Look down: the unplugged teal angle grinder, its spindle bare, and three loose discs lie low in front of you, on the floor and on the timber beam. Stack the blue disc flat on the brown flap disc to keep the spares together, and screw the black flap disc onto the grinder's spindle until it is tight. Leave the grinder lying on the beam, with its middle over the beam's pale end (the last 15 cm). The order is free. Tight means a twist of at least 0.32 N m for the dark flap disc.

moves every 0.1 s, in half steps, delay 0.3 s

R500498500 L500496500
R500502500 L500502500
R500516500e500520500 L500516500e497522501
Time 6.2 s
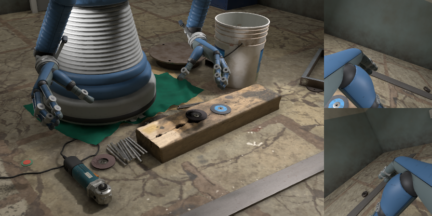C530 R421669542574552456455490411154t526483696i537667699m507668700r478668694e421549581 L543677624466560428415513551154t526517696i537333699m507332700r478331694e552543678

R500536500e499538502 L499536502e497540501
R499552502e499554502 L499552502e497556501
R499554502e500558500 L499554502e500560500
R499542502e501550498 L500544500e501550498
hold
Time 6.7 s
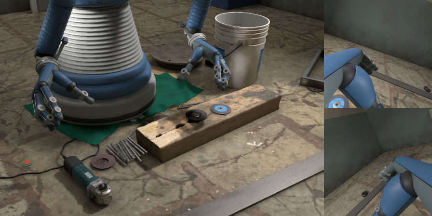C530 R421672542574552457455490411154t526483696i537667699m507668700r478668694e421553581 L543680624466560428415512551154t526517696i537333699m507332700r478331694e552547678

R500510500
hold
hold
hold
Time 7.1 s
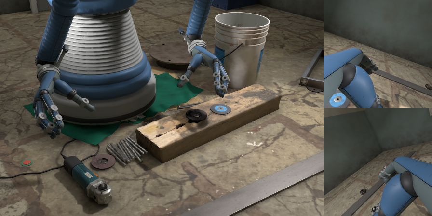C530 R421679543574552456455490411154t526483696i537667699m507668700r478668694e421559581 L543687624466560428415513551154t526517696i537333699m507332700r478331694e552553678

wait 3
Li501500500r500506501
Li503500500m502500500r499536498
Li504500500m503500500r501589469
Lm503500500r503591429
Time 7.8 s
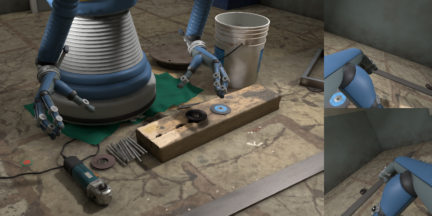C530 R421679542574552457455490411154t526483696i537667699m507668700r478668694e421559581 L543687624466560428415513551154t526517696i537333698m507332700r478332694e552553678

Lm502500500r505554421
Lr502513449
hold
Lr500500495
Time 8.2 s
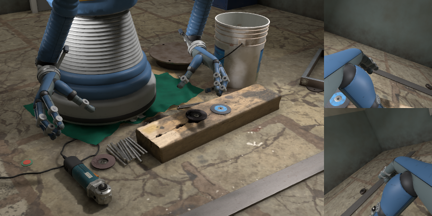C530 R421679542574552457455490411154t526483696i537667699m507668700r478668694e421559581 L543687624466560428415512551154t526517696i541333699m510332700r480432640e552553678

L498498499502498501500t500495502i501509501m500506500
L497498501508494503500t500488502i501516501m500512500
L496500501515488505500i500514500m500512500
L496504501525480508500t500488500i500511500m500512500
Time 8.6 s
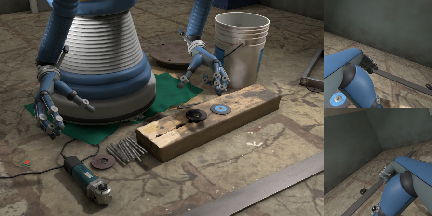C530 R421679542574552457455490411154t526483696i537667699m507668700r478668694e421559581 L543687624466560428415513551154t526518696i541334699m511333700r481436607e552553678

L494506498532474511500t500490499i500505500m500511500
L492508499540470513500t500496499i500503500m500505500
L490506499542470514500
L490506499544470515500t500498500m500502500
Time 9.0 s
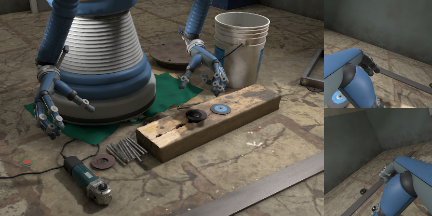C530 R421679542574552457455490411154t526483696i537667699m507668700r478668694e421559581 L543688624469565431411506546125t527502698i542353700m511349699r481436607e553548675

L488508498544470515500
L490508499544470515500
L491510497544468515500
L492508497544468515500
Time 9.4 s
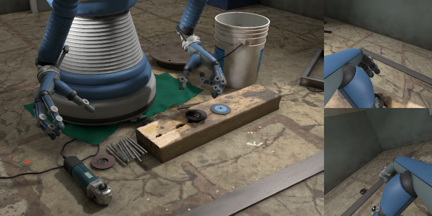C530 R421679542574552457455490411154t526483696i537667699m507668700r478668694e421559581 L542691625474576441405492530118t527498698i542354700m511353700r481436607e554538668

L491508497544468515500
L492508497544470513500
L491508497544470515500
L493508496542470512500
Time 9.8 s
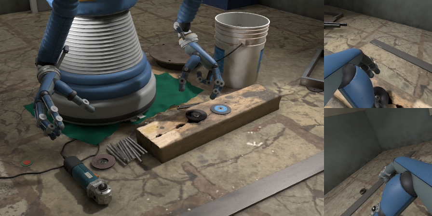C530 R421679542574552457455490411154t526483696i537667699m507668700r478668694e421559581 L541694625477587456403479508116t527497698i542354700m511354700r481436607e551529661

L495510496542470512500
L494508494539472511500e422470438
L496506492535476509500e435482453
L496504492530478510500
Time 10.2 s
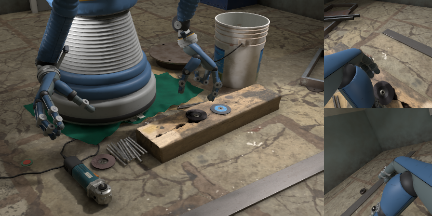C530 R421679542574552457455490411154t526483696i537667699m507668700r478668694e421559581 L541696626477592469404472489116t527497698i542354700m511354700r481436607e543521652

L494504494527482509500
L496504494521486507500
hold
hold
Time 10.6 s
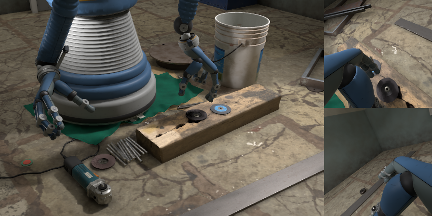C530 R421679542574552457455490411154t526483696i537667699m507668700r478668694e421559581 L540698626474595483409470471116t527497698i542354700m511354700r481436607e535519646

hold
L497498501500500500500
hold
hold
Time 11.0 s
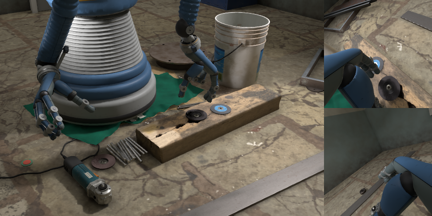C530 R421679542574552457455490411154t526483696i537667699m507668700r478668694e421559581 L540698626473596489411471465116t527497698i542354700m511354700r481436607e534519646

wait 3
L501496503
hold
L501494503
hold
L499496502
hold
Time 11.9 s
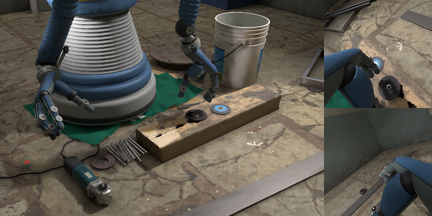C530 R421679542574552457455490411154t526483696i537667699m507668700r478668694e421559581 L539698626473596489411471464116t527497698i542354700m511354700r481436607e534519645

hold
L504516495
L508534488
L512552483
L515560480
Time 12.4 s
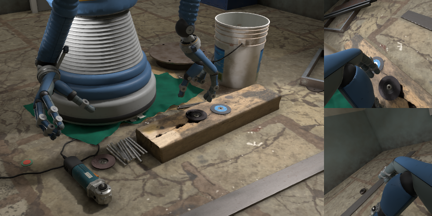C530 R421679542574552457455490411154t526483696i537667699m507668700r478668694e421559581 L540699626473596489411471464116t527497698i542354700m511354700r481436607e534519646

L514552484
L510542489
L506530496498502499500
L501524498
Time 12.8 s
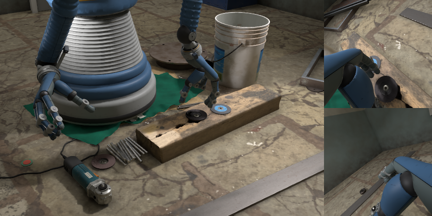C530 R421679542574552457455490411154t526483696i537667699m507668700r478668694e421559581 L541707623472596490411470464116t527497698i542354700m511354700r481436607e534529649

L501522498
L500520500
L500514500
L500506500
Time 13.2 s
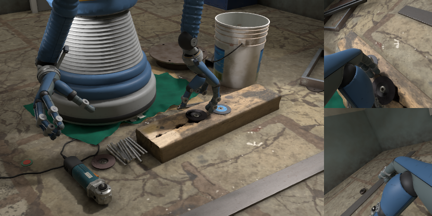C530 R421679542574552457455490411154t526483696i537667699m507668700r478668694e421559581 L542712622472595490411470465116t527497698i542354700m511354700r481436607e534534651

hold
hold
hold
hold
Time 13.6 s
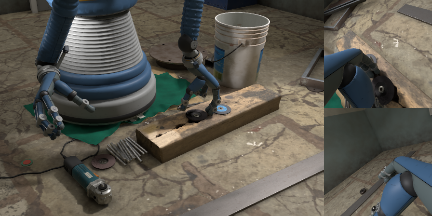C530 R421679542574552457455490411154t526483696i537667699m507668700r478668694e421559581 L542713622472596490411470465116t527497698i542354700m511354700r481436607e533536651

L499502502
L499504502
hold
hold
hold
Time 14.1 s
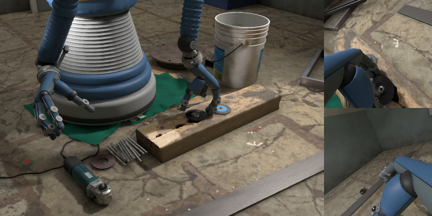C530 R421679542574552457455490411154t526483696i537667699m507668700r478668694e421559581 L542714622473596489411471465116t527497698i542355700m511355699r481436607e533536651

L490500499m501499500
L480496496i500498500e489504494
L464496488e484504492
L447496482i500500501
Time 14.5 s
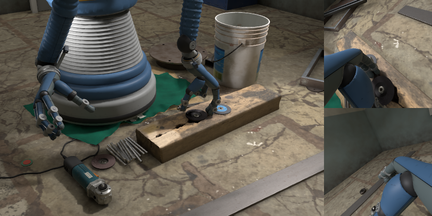C530 R421679542574552457455490411154t526483696i537667699m507668700r478668694e421559581 L542714622474596490411472465116t527496698i542355700m511355699r481436607e532537651

L429496474
L412496467m499501500
L401498463499498502500i500502500
L398498460
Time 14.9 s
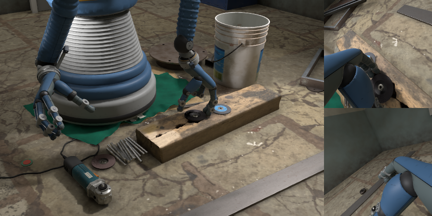C530 R421679542574552457455490411154t526483696i537667699m507668700r478668694e421559581 L536713620473596489411471465117t527496698i542352700m512353699r481436607e529536649

L394498458i500502500
L396498459e458528494
L395498461e466532501
L395498461e472540508
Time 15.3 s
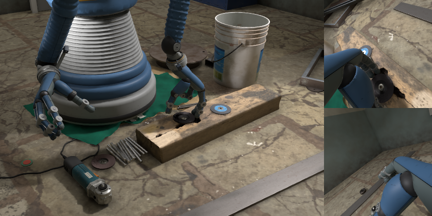C530 R421679542574552457455490411154t526483696i537667699m507668700r478668694e421559581 L520713613473596489411471464116t527496698i542354700m511354699r481436607e521538646

L396498459e472542509
L398498460e470546513
L398498460e466548514
L398498460e463550515
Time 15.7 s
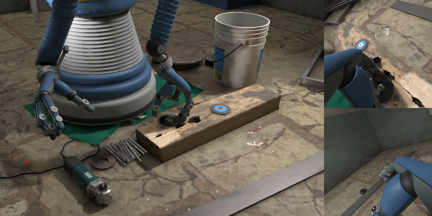C530 R421679542574552457455490411154t526483696i537667699m507668700r478668694e422559581 L506713608473596490411471464116t527496698i542354700m511354699r481436607e516542646

L399498460e457550515
L405498462e456552517
L422498468e460542514
L439498475e466532512
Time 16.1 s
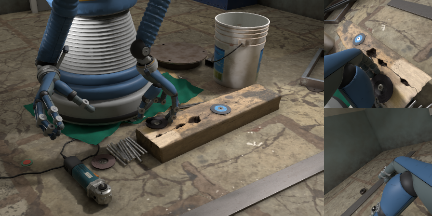C530 R421679542574552457455490411154t526483696i537667699m507668700r478668694e422559581 L491713602473596490411472464116t527496698i542355700m511354699r481436607e510549647

L453498482e474524508
L463498485e480522508
L466498489m501500500e482522511
L472498491e484522511
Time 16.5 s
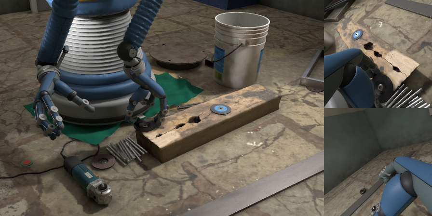C530 R421679542574552457455490411154t526483696i537667699m507668700r478668694e422559581 L479713597473596490411471464116t527496698i542355700m511354699r481436607e504554649

L479498493i500500499
hold
hold
hold
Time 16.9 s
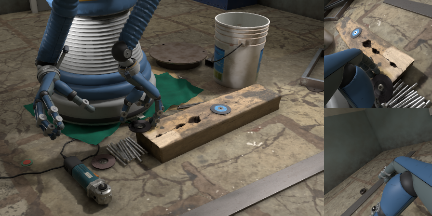C530 R421679542574552457455490411154t526483696i537667699m507668700r478668694e422559581 L475713596473596490411471464116t527496698i542355700m512354699r481436607e501557650

L500496500m499500500
hold
hold
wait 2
Ri501500500m501500500r500487502
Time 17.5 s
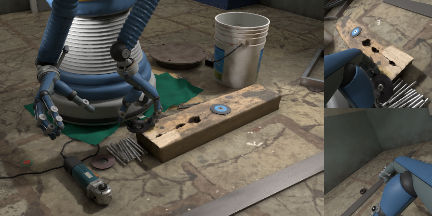C530 R421679542574552457455490411154t526483696i537667699m507668700r478668694e422559581 L475713596473596489411471464116t527496698i542355699m511354699r481436607e501557650

Ri503500500m502500500r500441493 Lm501500500
Ri504500500m503500500r502403452
Rm503500500r503420421
Rr503464432
Rr502496464
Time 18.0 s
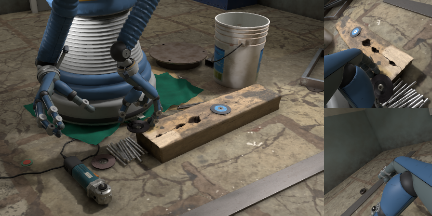C530 R421679542574552457455490411154t526483696i541667699m510668700r479580663e422559581 L475713596473596489411470464116t527496698i542355699m511354699r481436607e501557650

Rr501500487
Rr500500494
Rt500505501i501491501m500495500 L503488503
L511472506
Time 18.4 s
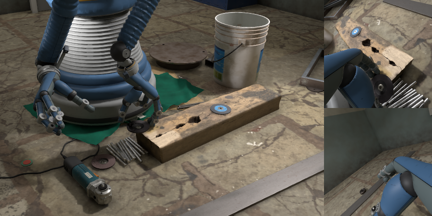C530 R421679542574552457455490411154t526482696i541667699m511668700r482565609e422559581 L475713596473596489411470464116t527496698i542355699m512354699r481436607e501557650

R506498508501500504500t500512502i500486501m500488500 L526452511
R517500525505498510500t500512501i500488500m500488500 L544436519
R535502546508496520500i500496500m500488500 L566424528
R553504568513494530500i500497500m500495500 L589418538
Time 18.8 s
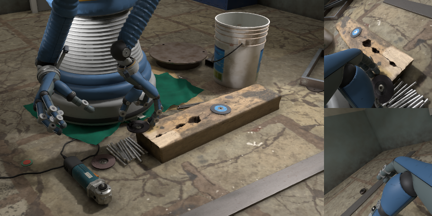C530 R421679542574552457455490411144t526488697i542655700m511661700r481564607e422559581 L476711596473596489411471464116t527496698i542355699m512354699r481436607e504554649

R569508584517494537500m500495500e585440528 L609426547
R578510594520492542500t500503498e594430535 L627444557
R581512599521492545500t500504501i500496500m500494500r500500498e580428525 L637466564
R582512601521490545500t500502500i500499500m500499500r500500499e561426508 L645482570504498501500
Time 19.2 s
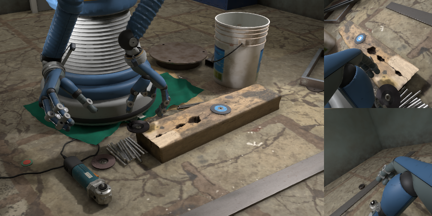C530 R427681551568563461458490410124t527498698i542648700m511650700r481564607e429554583 L487700600473596487411471465116t527496698i542355699m512354699r481436607e520542647

R582512601521490545500t500506500i500498500m500497500r500500499e536430487 L649490573
R586512602521490545500t500516501i500495501m500494500r500501496e531434489 L651494573
R586514602523490546500t500499500i500501500m500501500r500500501e520442484 L651496573502498501500
R588516603523488544500e523450495 L651496573
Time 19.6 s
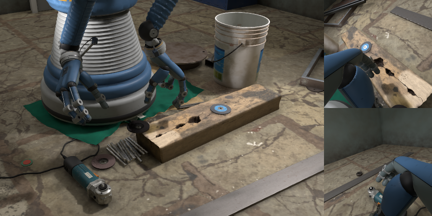C530 R439685568550582472464490407114t527505698i542645700m511645700r481565605e440543586 L511696611473595488411470464116t527496698i542355699m512354699r481436607e537534652

R589520601523488544500t500492499i500504499e511466491 L651496573
R589524595522490541500e517476506 L649496573503496499500
R587530586522490537500e510494508 L649496573
R584536577520492534500m500501500e503512511 L642500573
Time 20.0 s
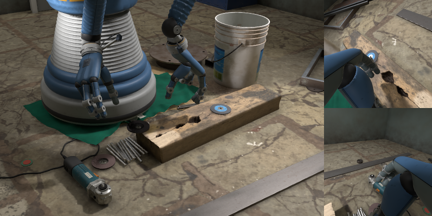C530 R449688581532593482469492405117t527503699i542646700m511646700r481564606e444536585 L530696620472595488412470464116t527496698i542355699m512354699r481436607e551529661

R581544567520492530500e503522518 L635502575501498498500
R577550559516492527500e501538528 L623506573
R571550553516492522500e494548525 L606508569
R560544541511494518500e488552523 L585508560
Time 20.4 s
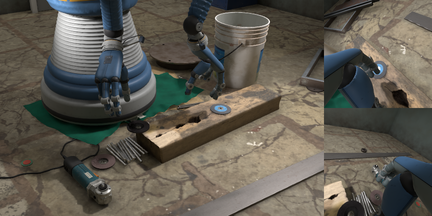C530 R462695595511599493475496403118t527503698i542647700m511647700r481564606e446536587 L554697632472595488412470462116t527496698i542355699m512354699r481436607e562526671

R542532531508496513500 L559506545
R524518516
L516500514
hold
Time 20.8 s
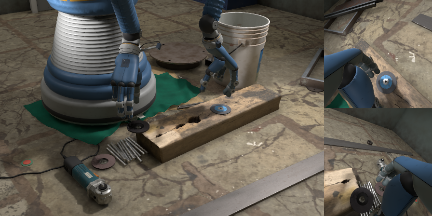C530 R471702602499600499477499403118t527503698i542647700m511647700r481565606e445543592 L567698641472595488413469462116t527496698i542355699m512354699r481436607e569525679

hold
R500498500
R500498500501500498500
hold
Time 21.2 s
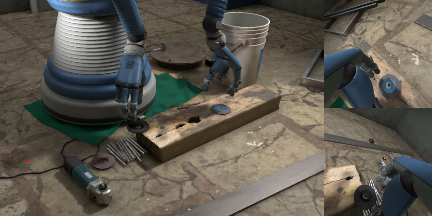C530 R471702602500600500478499402118t527503698i542647700m511647700r481565606e445544593 L568699642473595488412470462116t527496698i542355699m512354699r481436607e569525680

hold
L498494499
hold
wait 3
R505512491i500499500m500499500
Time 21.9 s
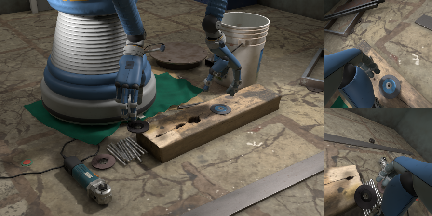C530 R472702602500600500478500402118t527503698i542647700m511647700r481565606e445544592 L568698642473596488412470462116t527496698i542355699m512354699r481436607e569525680

R511530480t500504500i500497500m500497500r500500498
R516548470t499500500i500499500m500499500r501500500
R518558464t500505500i500497500m500497500r500500498
R517554468t500502500r500500501
R512546477
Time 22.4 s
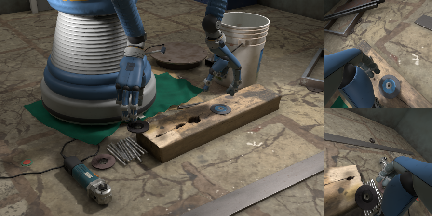C530 R473706600500600500478500403114t527505698i542645700m511645700r482565605e444547593 L568698642473596488412470462116t527496698i542355699m512354699r481436607e569525680

R507536485t500507500i500495500m500495500r500501497
R504530493t500501500i500498500m500499500r500500501
R501526498t500499500i500501500
R500526500i500502500
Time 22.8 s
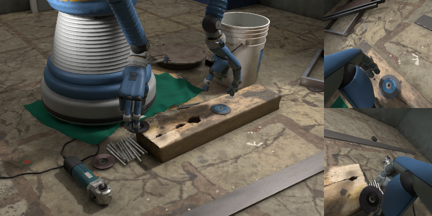C530 R475715596499600500478500403104t527510698i542640700m511641700r482565604e442553597 L568698642473596488412470462116t527496698i542355699m512354699r481436607e569525680

R500524500
R500524500
R500516500
hold
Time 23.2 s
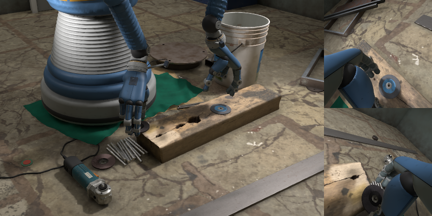C530 R475719596500600500478500403108t526508698i542642700m511642700r482564607e441557599 L568698642473596488412470462116t527496698i542355699m512354699r481436607e569525680

hold
Rt500503500i500495500m500496500
Rt500511500i500487500m500488500
Ri500487500m500488500
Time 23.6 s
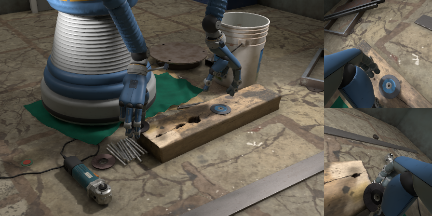C530 R475721596500600500478500403108t526508698i542642700m511642700r482564607e440559601 L568698642473596488412470462116t527496698i542355699m512354699r481436607e569525680

Rt500498500i500495500m500495500
Rt500501500i500499500m500501500r500500499
Rt500508500i500498500m500499500r500501496
Rt501514500i500496500m500497499r500500495
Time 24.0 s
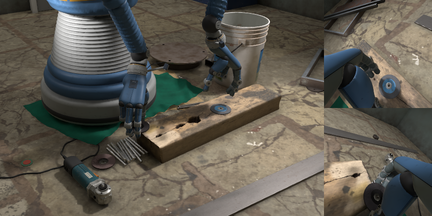C530 R475721596500600500478500402096t526511698i542632700m511633700r482564607e440559601 L568698642473595488412470462116t527496698i542355699m512354699r481436607e569525680

Rt501513500i499495500m500495499r500500495
Rt501513500i499493500m500493499r500500495
Rr500500495
Rt501513499r500501496
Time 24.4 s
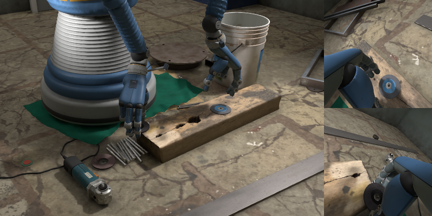C530 R475721596500600500478500402093t526514698i542633700m511633699r482565602e440559601 L568698642473595488412470462116t527496698i542355699m512354699r481436607e569525680

Rr500501496
Rr500501496
Rr500501496
hold
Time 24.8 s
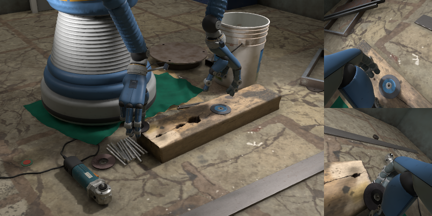C530 R475721596500600500478500402093t527514698i542633700m511633699r482566596e440559601 L568698642473595488412470462116t527496698i542355699m512354699r481436607e569525680

Rr500502497
hold
hold
hold
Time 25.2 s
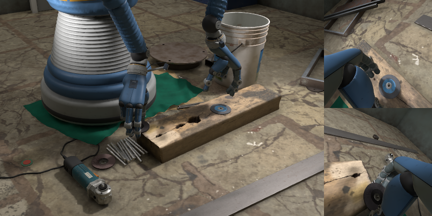C530 R475721596500600500478500402093t527514698i542633700m511633699r482567591e440559601 L568698642473595488412470462116t527496698i542355699m512354699r481436607e569525680

hold
R498482499 L507514492
R496466494 L515534486
R490444480 L521552480
R482428465 L524558478
R474418445502498501500 L518554483
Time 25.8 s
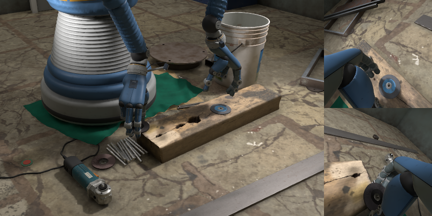C530 R475720596500600500478500402093t527514698i542633700m511633699r482568590e440558600 L569699641473596488412470462116t527496698i542355699m512354699r481436607e568527680

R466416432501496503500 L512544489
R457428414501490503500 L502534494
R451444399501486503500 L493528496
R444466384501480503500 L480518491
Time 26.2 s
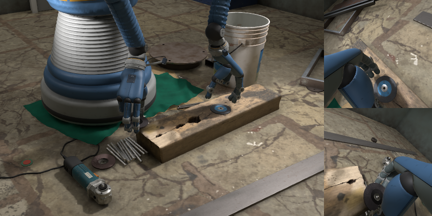C530 R473710591501600499479499402093t527514698i542633700m511633699r482568590e441547590 L572708638472595489413470462116t527496698i542355699m512354699r481436607e564536679

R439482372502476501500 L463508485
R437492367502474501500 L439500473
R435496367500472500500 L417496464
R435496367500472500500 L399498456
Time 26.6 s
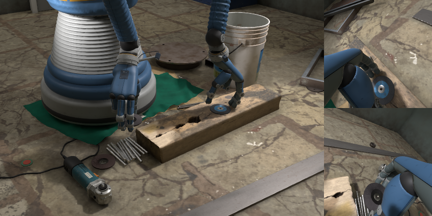C530 R466703576500600500486500401093t527514698i542633700m511633699r482568590e437537578 L571713637472595489413470462116t527496698i542355699m512354699r481436607e561540678

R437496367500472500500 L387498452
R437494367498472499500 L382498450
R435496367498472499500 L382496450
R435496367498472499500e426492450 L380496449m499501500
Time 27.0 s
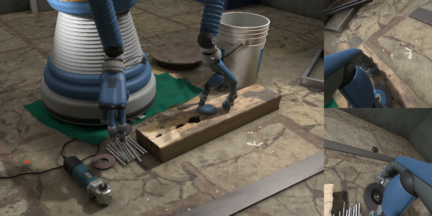C530 R456703554500600501503501400093t527514698i542633700m511633699r482568590e428532569 L557713631473596488412470462116t527496698i542355699m512354699r481436607e556541672

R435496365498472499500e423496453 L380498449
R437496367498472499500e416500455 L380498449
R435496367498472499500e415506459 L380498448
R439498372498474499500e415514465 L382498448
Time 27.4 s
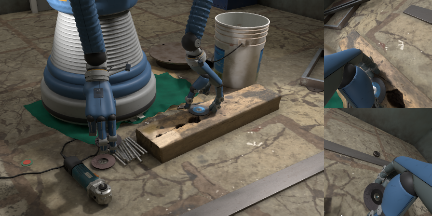C530 R448703537500600501517501401093t527514698i542633700m511633699r482568590e418530561 L542713625474596488412471462116t527496698i542355699m511353699r481436607e547543665

R441504379498476499500 L380498449
R451514399496482499500 L379498451m500502500
R462524418496488499500 L380498449
R473536436 L382498450
